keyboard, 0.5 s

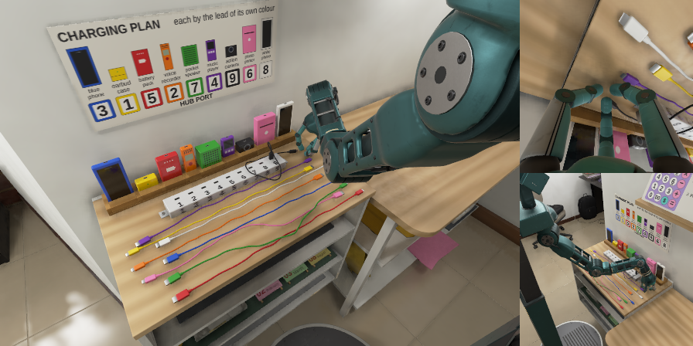R 167 571 761, -24 97 10, -78 -13 -61, 13, tips 0 -15 153, 13 7 153, -13 8 152. Base. Camera 592, 1 67 74, 100 -1 0

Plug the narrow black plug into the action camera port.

> r9 x1 thumb 0 1 0
